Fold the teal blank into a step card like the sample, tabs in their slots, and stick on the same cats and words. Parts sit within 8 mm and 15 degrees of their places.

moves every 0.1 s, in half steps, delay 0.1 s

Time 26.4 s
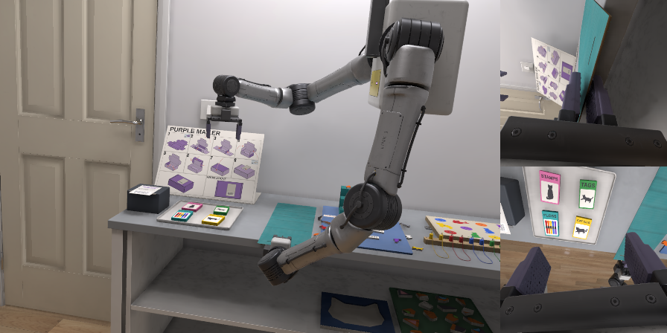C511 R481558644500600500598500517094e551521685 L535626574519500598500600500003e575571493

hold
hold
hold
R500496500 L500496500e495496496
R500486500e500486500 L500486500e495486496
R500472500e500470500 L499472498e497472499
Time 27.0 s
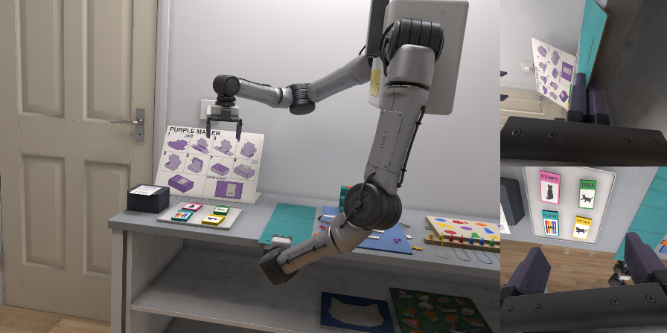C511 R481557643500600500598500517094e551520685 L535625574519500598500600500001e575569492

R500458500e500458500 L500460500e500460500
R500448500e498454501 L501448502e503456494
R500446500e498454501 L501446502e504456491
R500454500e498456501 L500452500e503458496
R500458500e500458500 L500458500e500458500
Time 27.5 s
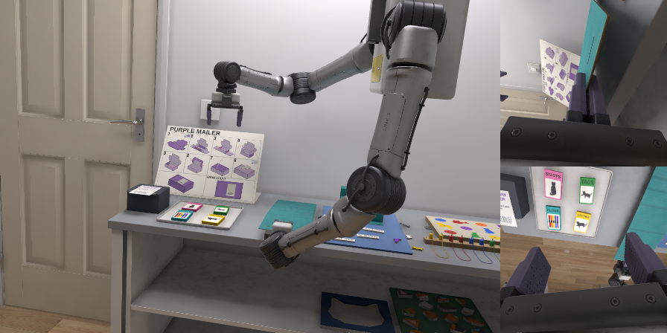C511 R481544644500600500598500517094e550508685 L535612574519501598500600499001e575558491

R500460500e499460498 L500460500e499458503
R500458500e499458498 L500458500e500458500
R500460500e500458500 L500460500e499458503
R500458500e500458500 L500458500e500458500
R500460500e500458500 L500458500e501458502
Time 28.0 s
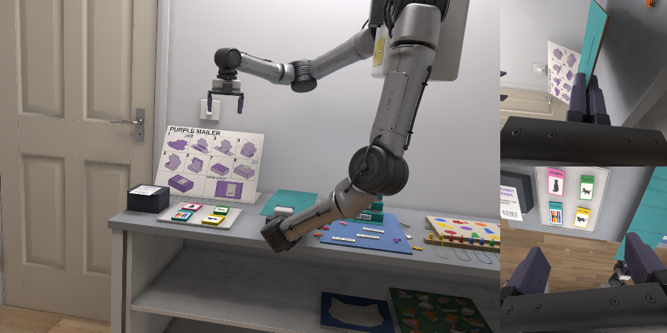C511 R481535644500600500598500517094e550499685 L536602574519500598500600499001e575549491

R500462500e500458500 L499460498e499458503
R500470500e502462499 L500470500e494458510
R500482500e501474497 L500482500e494470510
hold
hold
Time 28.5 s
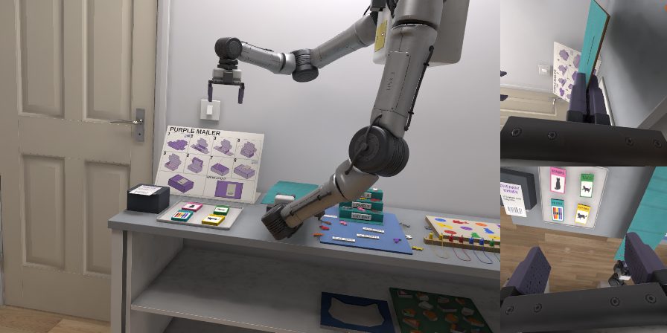C511 R480527644500600500598500517094e551489685 L535595574519501598500600499001e574539492

hold
hold
hold
R500498500500500500460 L496494475500498488500
R501502502500500500460 L490490448497496474500
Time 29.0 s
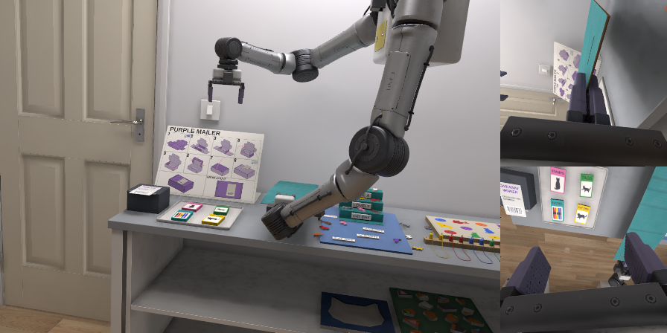C511 R481527644500600500598500517094e551489685 L535595574519500598501600500001e575539492

R504518503500500500460 L484488429494494464500
R507536508 L482486425494494460500
R508544511 L479486425493492454500
R508544511 L477486424493490449500e496480443
R508542511 L472486429496490447500e493480449
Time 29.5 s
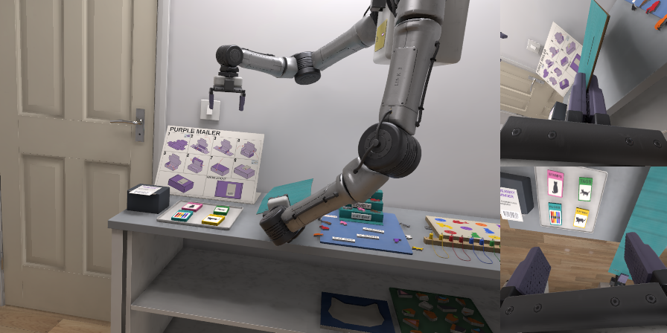C511 R482535646500600500598500517094e554492685 L530591553512500599541591495001e576535476

R508542511 L469486435497488445500e495482457
R508544514500500500460 L468488445498486442500e494484464
R509544513500500500460 L467490452498486442500e496486472
R508544511500500500463 L463490466501486443500e502496487
R509542513 L462492475501486443500e504500495
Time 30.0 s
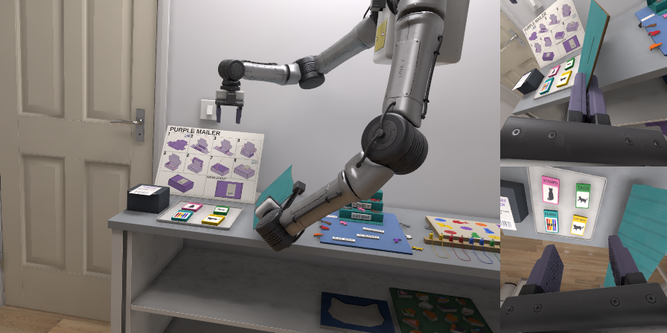C511 R484547649500600500598500518049e557496686 L521588539499499600581558501001e575531468

R509544513 L463494486503486443500e506504506
R508542511 L465494494503486448500e504504511
R508544511 L468496504505486451500e505508518
R508544511 L468498508506486456500e503508519
R508544511 L470500512507488462500
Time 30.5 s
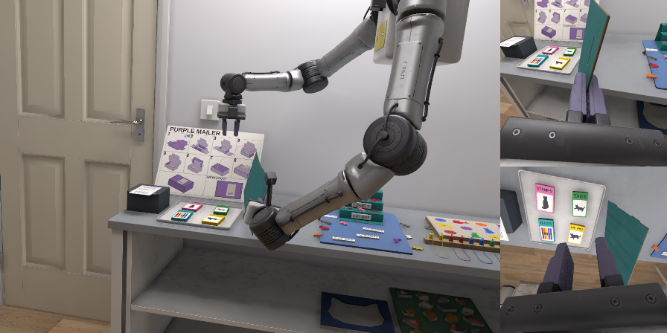C511 R487559652500600500598500518030e560500685 L512587537486499599598515514001e576533471

R507540512 L475498513506490469500
R504524507 L484498509502494483500
hold
L500500500500500500500
hold
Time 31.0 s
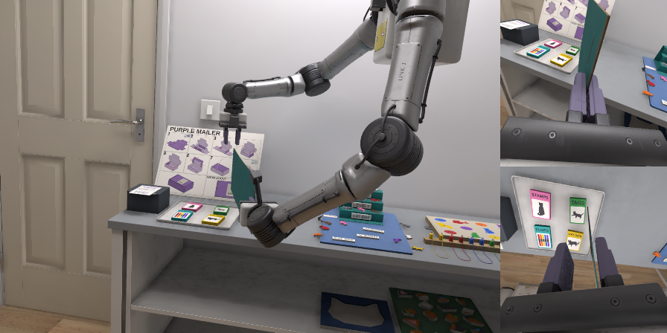C511 R488564653500600500598500518030e562502684 L509586539482500598598500518001e575533472

hold
hold
R509512500498504501500
R516526500498506501500
R514538501500506500500
R504538500500502500470
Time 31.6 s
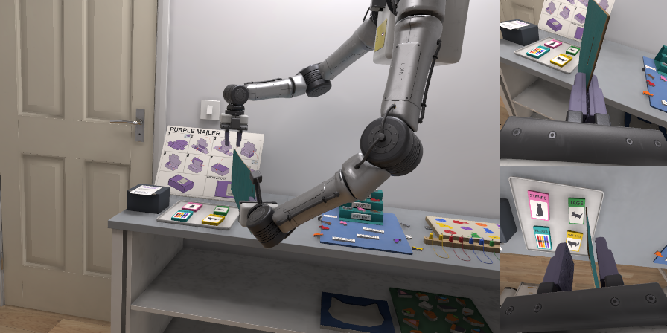C511 R490568654500600499599500515030e563504684 L509587539482499598598500518001e575533472

R499524498
R500508500
hold
R500500500
hold
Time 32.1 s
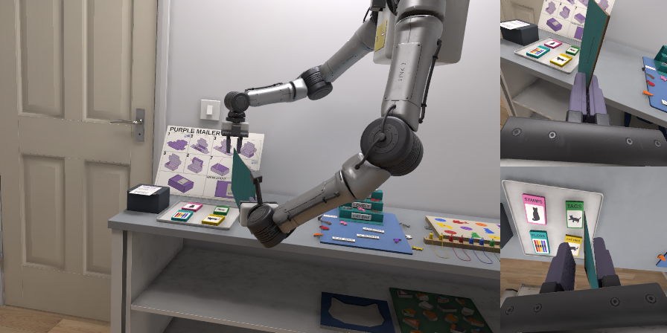C511 R490572654500600499599500514021e564505683 L509587539482499598598500518001e575533472

hold
hold
hold
hold
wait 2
R489500501500468500500
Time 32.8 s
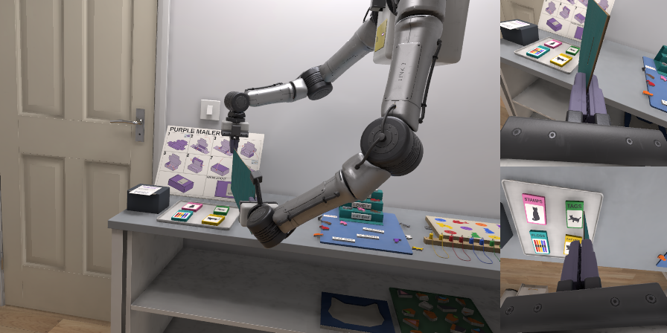C511 R490572653500600499599500514001e564505683 L509587539482499598598500518001e575533472

R478500501500434500500
R473498496500418500500
R478498494500418500500e469480494
R481500490500418500500
R482500487500418500500 L500500496
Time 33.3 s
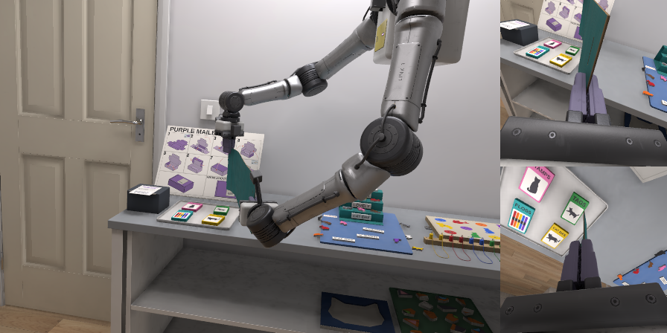C511 R485572652500600499573500568001e558502681 L509586540482500598598500518001e575533473

R484500484500418500500
R490500482501418502500
R492498481501418502500
R494498481500416500500
R498500480500416500500e485486497
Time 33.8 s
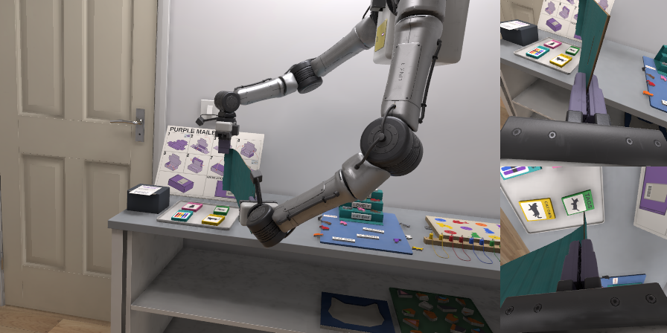C511 R482572646500600499508501600001e553500678 L509586540482500598598501518001e575533472

R503500480501418502500e487486500
R507500483501418502500
R508500482500416500500
R512500484500416500500
R513500486500418500500
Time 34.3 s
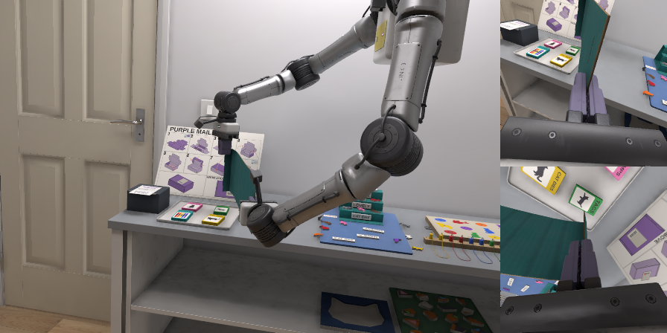C511 R483572640500600500432500573001e549497678 L509586540482500598598501518001e575533472

R517498489498418501500
R517498493498422501500
R512498498500450500500
hold
hold
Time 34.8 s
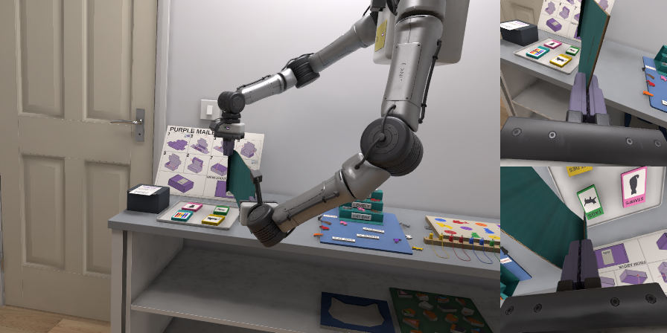C511 R486572638500600500405500530001e549495679 L509586540482499598598501518001e575533472

R500500504
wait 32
R499500503498506501500
R491500505498536501500e496500497
R485500506499570498500e495504491
R481500511499588498500e499508489
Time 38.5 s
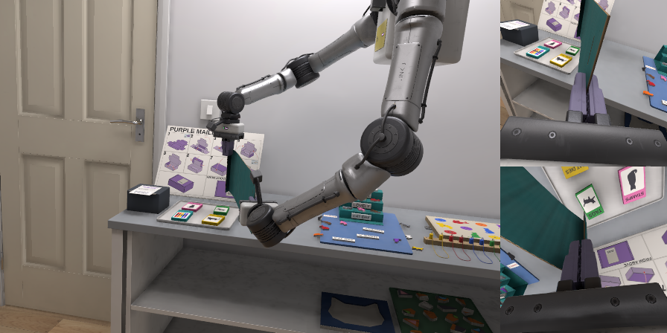C511 R485572638500600500411500546001e549495679 L509586540482500598598501518001e575533472

R483500514500590500500
R485500519500590500500
R488500520500584500500
R494500515500554500500
hold
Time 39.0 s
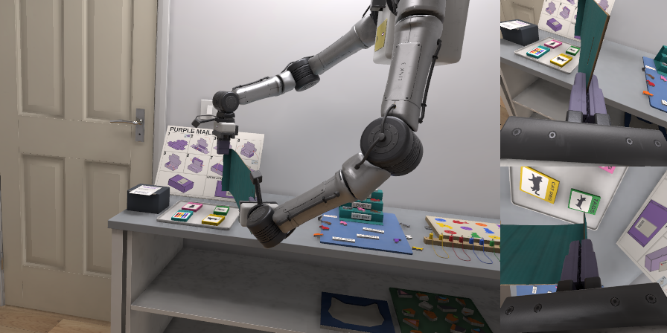C511 R481572642500600500470500595001e550498677 L509587539482499598598500518001e575533472

hold
hold
R500500500498500501529
hold
hold
hold
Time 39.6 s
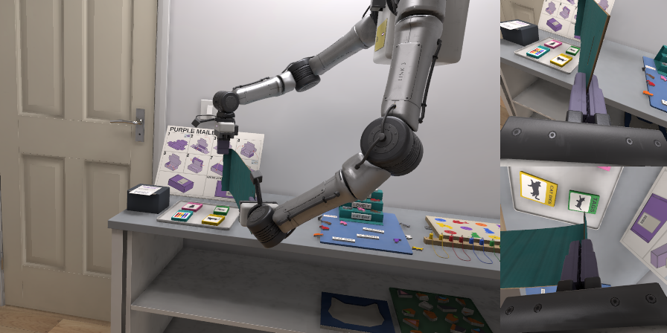C511 R481572643500600500473500596001e550498677 L509586539482499598598500518001e575533472

hold
hold
hold
hold
R500486500
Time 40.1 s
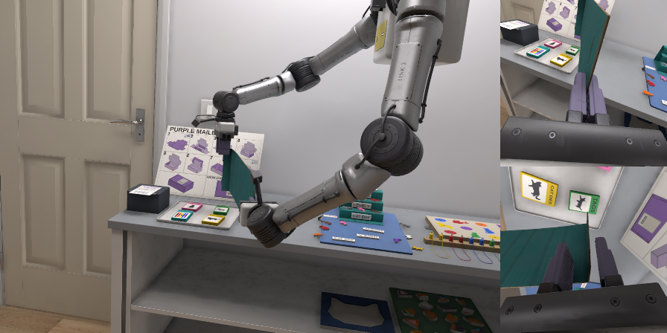C511 R481572643500600499473501596030e550498677 L509586539482499598598500518001e575533472

R500460500
R504450500503482494500
R515462499507452485500
R521480497513426477500e474472494
R522492499518414474500e470474487
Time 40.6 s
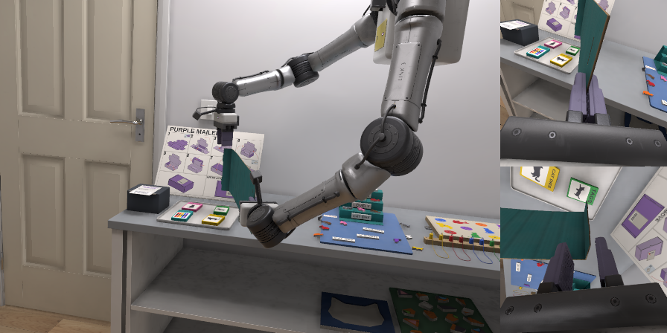C511 R483564642507600504452500588030e549494679 L509586539482499598598500518001e575533472

R520496503522412479500e471478484
R520498503526412481500
R517498502529412486500
R513498502531410490500
R510498501528418494500
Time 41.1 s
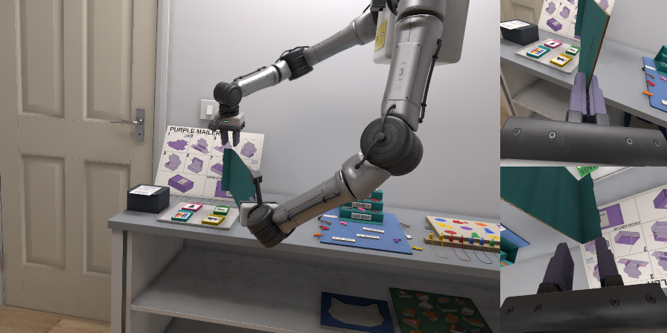C511 R488562643506592538401499516030e542488676 L509587539482499598598500518001e575533472

R509498500524434498500
R505498502514456501500
R503500501507480501500
hold
R499500498500500500500
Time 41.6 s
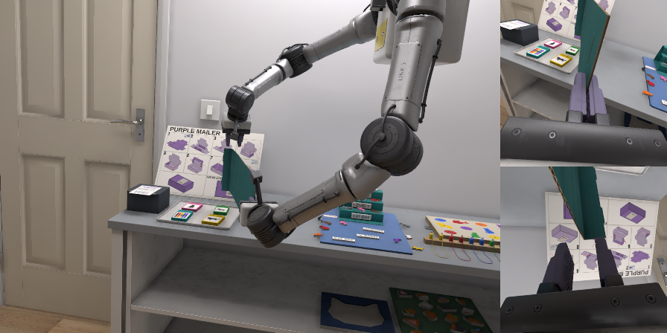C511 R490562643491587549402500482030e541486677 L509586539482499598598500518001e575533472

hold
R500504500500498500500
R497514499500494500500
R496522497
R499528498500498500500
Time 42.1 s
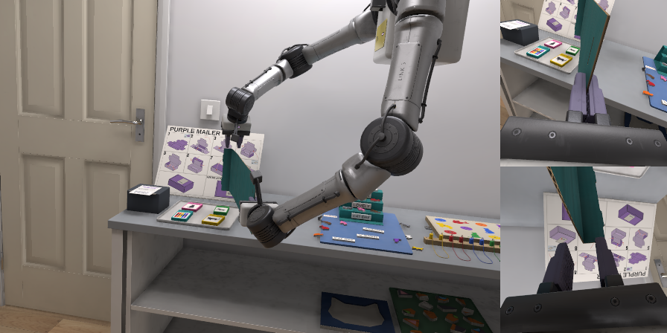C511 R489565643490587548402500479030e541487676 L509586539482499598598500518001e575533472

R501522497500498500470
hold
hold
R498500501
hold
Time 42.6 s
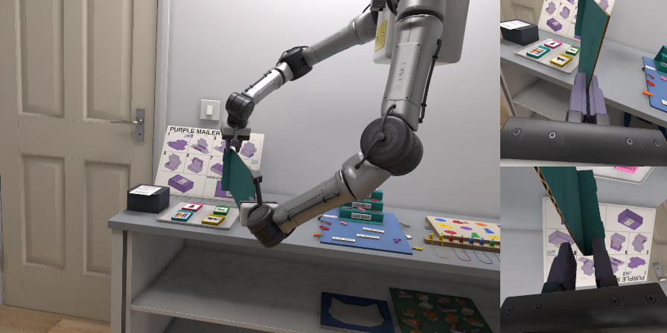C511 R489568643489587548402500478019e541489675 L509586539482499598598500518001e575533472

R500500500
hold
hold
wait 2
R510500506500534500500e495504491
R521500509500568500500e497512486
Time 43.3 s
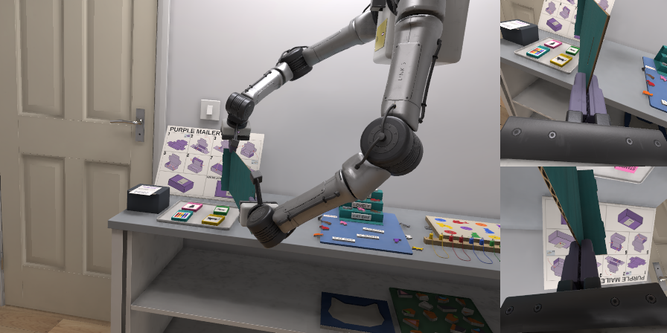C511 R489568643489587548402500478001e541489675 L509586539482499598598500518001e575533472

R523500505500582500500e499520482
R525500500500582500500e500522484
R525500496502582499500
R523500492502582499500
R521500488500582500500
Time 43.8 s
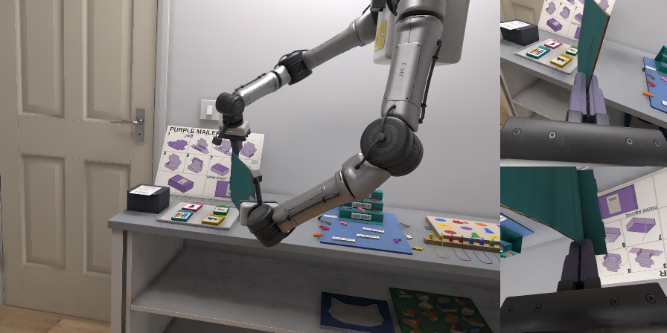C511 R496568642525587543414500551001e542494670 L508586540482500598598500518001e575533472

R519500485500584500500
R515500481502584499500
R512500480502584499500
R508500477500584500500e514514504
R506500478500584500500
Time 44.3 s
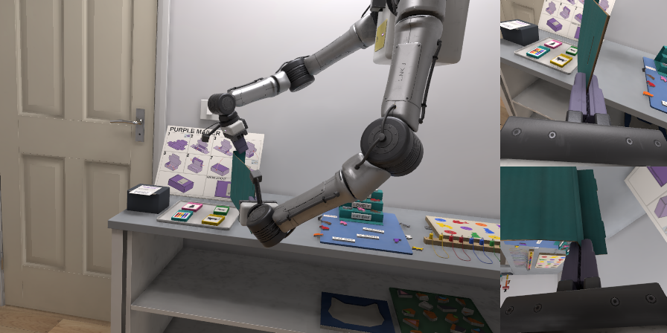C511 R500568637546587518464500593001e544499668 L508586540482500598598500518001e575533472

R501500477500584500500
R496500477499584498500
R492500477499584498500
R488500479502584499500
R485500481502582499500
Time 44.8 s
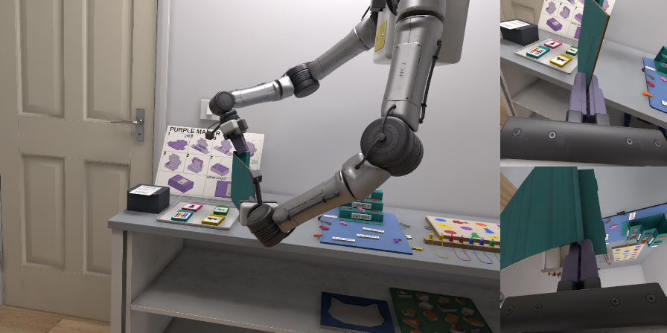C511 R499568630545587478544501590001e552505672 L508586540482500598598500518001e575533472

R484500484500578500500e531512519
R488500491500550500500
R495498498500520500500
hold
hold
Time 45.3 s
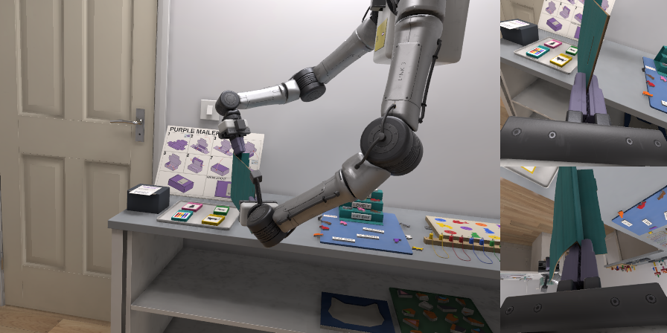C511 R497568627531587461578500562001e556507674 L508586540482500598598500518001e575533473

hold
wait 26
R508500507500464500500
R517500514500428500500
R515500519498410501500
R512500523500408500500
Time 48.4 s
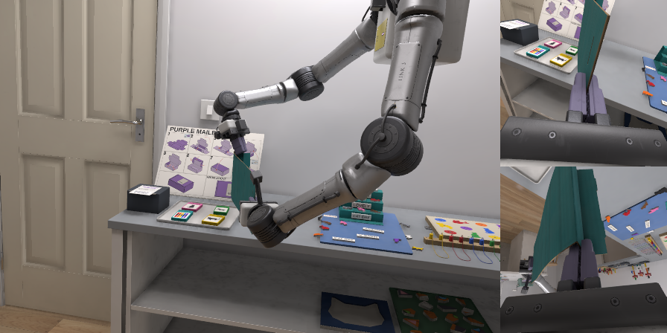C511 R499568628540587470560500580001e553505672 L509587539482500598598500518001e575533472

R508500527500410500500
R503500526500416500500
R501500518500446500500
hold
hold
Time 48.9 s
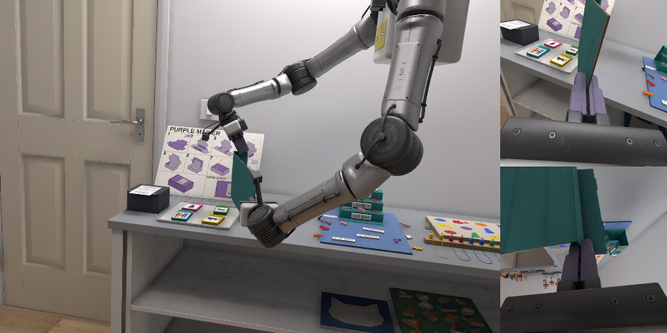C511 R500568634550587504492500600001e546501668 L509586539482499598598500518001e575533472

hold
R502500499500500500529
hold
hold
hold
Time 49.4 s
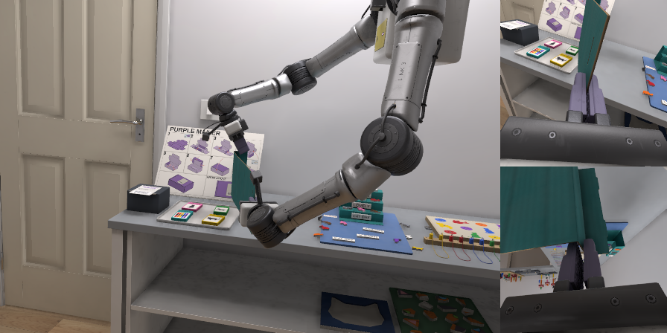C511 R501568634550587505490500600010e546501669 L509586539482499598598500518001e575533472

hold
hold
hold
hold
R497488499500504500500
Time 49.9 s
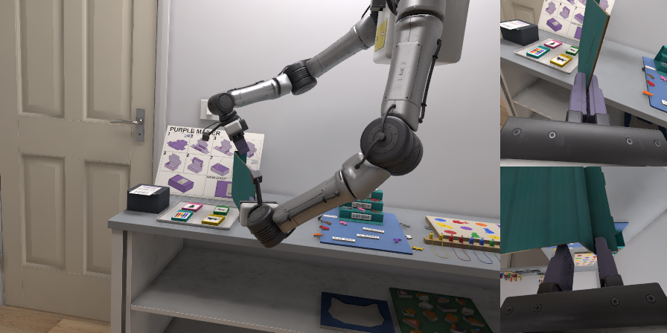C511 R501568634550587504490500600029e546501669 L509586539482499598598500518001e575533472

R494464497500508500500e494484515
R490458494500532500500e501486518
R487474489499572498500e514502517
R489494483499600498500
R484502484499608498500
